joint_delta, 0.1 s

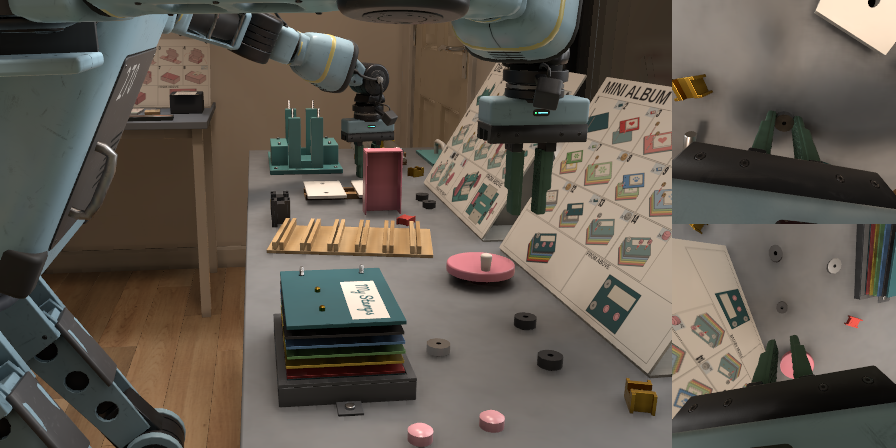R joints 117 29 -99 84 -88 82 -35, 565 -156 144, 0 -1 -100, -100 0 0, 18. L joints 98 56 -97 33 -77 70 77, 511 662 13, 0 1 -100, -98 -20 0, 24. Torso joints 417. Base. Camera 253 -930 348, 11 96 -27, 99 -12 0

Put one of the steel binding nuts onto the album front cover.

R500501500502500500501500 L523522495540486512521476 B500500500
